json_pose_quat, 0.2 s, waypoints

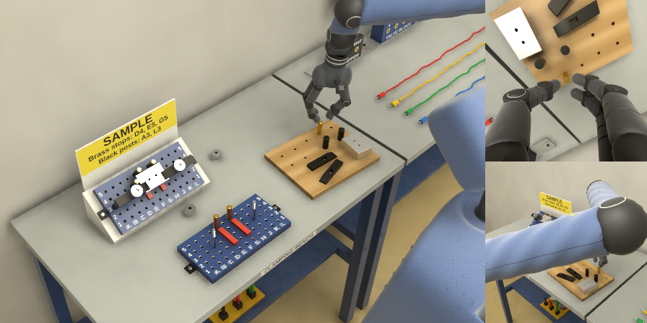R 735 -305 957, 4 8 -100, 52 85 9, 19, tips 0 -21 177, 15 20 178, -15 20 178. Base. Camera -259 766 2155, 57 -44 -70, -61 -79 1
{"arm": {"position": [0.735, -0.305, 0.957], "rotation": [0.010, 0.268, 0.962, 0.046], "gripper": 0.019, "thumb": [0.000, -0.021, 0.177], "index": [0.015, 0.020, 0.178], "middle": [-0.015, 0.020, 0.178]}, "base": [0.000, 0.000, 0.000]}

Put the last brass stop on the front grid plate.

{"arm": {"position": [0.734, -0.305, 0.944], "rotation": [0.011, 0.269, 0.962, 0.045], "thumb": [0.000, -0.022, 0.177]}}
